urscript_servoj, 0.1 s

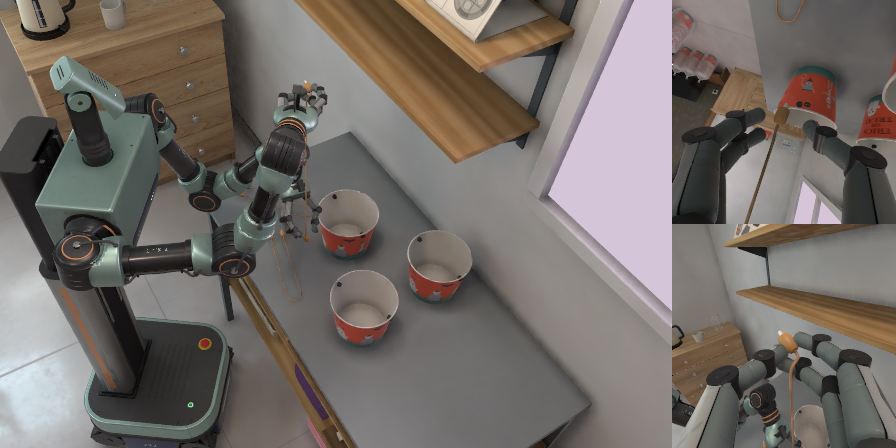R joints 83 -12 81 71 -96 74, 519 80 691, 7 98 -17, 100 -7 0, 0, tips 0 -4 143, 12 18 148, -12 -2 142. L joints 20 2 119 48 -103 -108, 521 80 223, 34 -70 -62, 76 60 -26, 38, tips 0 28 146, 12 -27 146, -12 -26 147. Torso joints 696. Base. Camera 637 -1000 1576, -2 63 -77, 100 8 4
servoj([1.4534, -0.2181, 1.4085, 1.2424, -1.6833, 1.2954]) # right
rq_move(255) # right
set_thumb([0.000, -0.004, 0.143]) # right
set_index([0.012, 0.018, 0.148]) # right
set_middle([-0.012, -0.002, 0.142]) # right
servoj([0.3439, 0.0326, 2.0785, 0.8381, -1.8034, -1.8816]) # left
rq_move(179) # left
set_thumb([0.000, 0.028, 0.146]) # left
set_index([0.012, -0.027, 0.146]) # left
set_middle([-0.012, -0.026, 0.147]) # left
set_torso([0.696])
set_base([0.000, 0.000, 0.0000])

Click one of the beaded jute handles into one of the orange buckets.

set_thumb([0.000, 0.022, 0.125]) # right
set_index([0.012, -0.013, 0.133]) # right
set_middle([-0.012, -0.015, 0.133]) # right
servoj([0.3439, 0.0253, 2.0785, 0.8310, -1.8059, -1.8839]) # left
rq_move(177) # left
set_thumb([0.000, 0.028, 0.145]) # left
set_index([0.012, -0.027, 0.147]) # left
set_middle([-0.012, -0.027, 0.147]) # left
set_base([0.000, 0.000, 0.0002])
